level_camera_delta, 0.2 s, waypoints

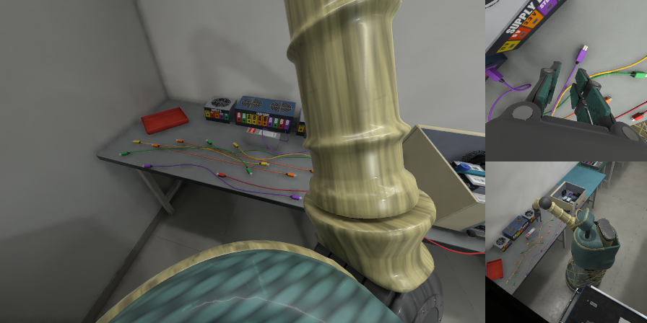R 313 450 585, -1 100 0, 35 0 -94, 29. Base. Head -27 46. Camera 527, 0 72 69, 100 0 0

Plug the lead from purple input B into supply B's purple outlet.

R519514482500508499500 B500500500 E501500
